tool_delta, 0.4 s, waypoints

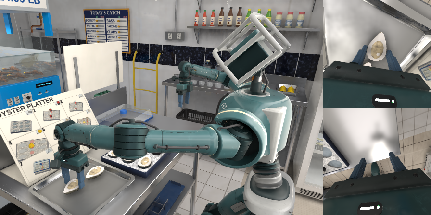R 136 422 1230, 1 100 -1, 56 0 83, 67. L -309 546 678, 0 100 0, -92 1 38, 55. Base. Camera 576, 1 34 94, 100 -2 0

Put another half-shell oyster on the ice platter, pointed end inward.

R500500500 L500499495500500500491 B500500500
